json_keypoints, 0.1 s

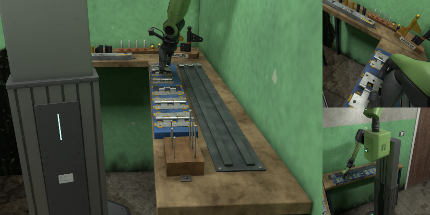R 135 -419 25, -6 18 -98, 97 -24 -11, 21, tips 17 21 107, 17 71 108, 7 44 68, -10 42 59. Base. Camera -1171 -31 406, 89 -27 -37, -29 -96 0
{"arm": {"points": [142.4, -440.5, 142.7, 114.8, -414.1, 27.1, 154.4, -423.9, 22.7], "thumb": [16.8, 21.4, 106.7], "index": [16.7, 70.8, 108.0], "middle": [6.5, 44.0, 67.9], "ring": [-9.8, 41.7, 59.5]}, "base": [0.0, 0.0, 0.000]}

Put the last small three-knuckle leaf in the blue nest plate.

{"arm": {"points": [143.5, -436.8, 139.0, 117.1, -413.9, 22.7, 153.6, -423.0, 18.7], "thumb": [16.7, 22.4, 105.9], "index": [16.9, 67.7, 106.9], "middle": [6.5, 43.8, 67.1]}, "base": [0.3, 0.0, 0.000]}
